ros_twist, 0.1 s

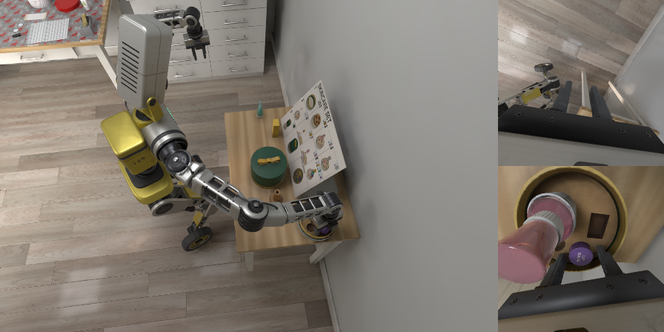R 414 -627 43, -2 -17 -99, 99 -10 -1, 58. L 400 336 191, 0 0 -100, 96 -30 0, 34. Base. Camera 1 -734 1200, 24 39 -89, 84 -54 -1

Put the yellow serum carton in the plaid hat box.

right_twist: {linear: {x: 0.005, y: 0.036, z: 0.175}, angular: {x: 0.00, y: 0.00, z: 0.00}}
right_gripper: {position: 0.058}
left_twist: {linear: {x: 0.000, y: 0.000, z: 0.000}, angular: {x: 0.00, y: 0.00, z: 0.00}}
left_gripper: {position: 0.034}
cmd_vel: {linear: {x: 0.000, y: 0.000}, angular: {z: 0.00}}
